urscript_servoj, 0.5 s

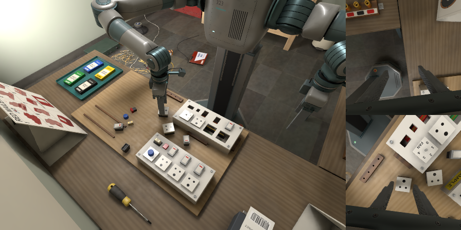R joints 92 26 -100 111 -92 81 -36, 537 -71 69, 0 0 -100, 86 51 0, 58. L joints 129 85 -120 139 98 -93 -37, 363 417 167, 0 0 -100, 100 0 0, 90. Torso joints 710. Base. Camera 950 320 727, -48 -39 -79, -60 80 -3
servoj([1.6032, 0.4548, -1.7427, 1.9307, -1.6050, 1.4159, -0.6268]) # right
rq_move(140) # right
servoj([2.2494, 1.4843, -2.0989, 2.4188, 1.7156, -1.6271, -0.6456]) # left
rq_move(76) # left
set_torso([0.710])
set_base([0.000, 0.000, 0.0000])

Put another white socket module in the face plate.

servoj([1.5835, 0.4538, -1.7691, 1.9262, -1.6324, 1.3815, -0.6259]) # right
servoj([2.2488, 1.4846, -2.0993, 2.4189, 1.7147, -1.6265, -0.6458]) # left
set_base([0.000, 0.000, -0.0001])
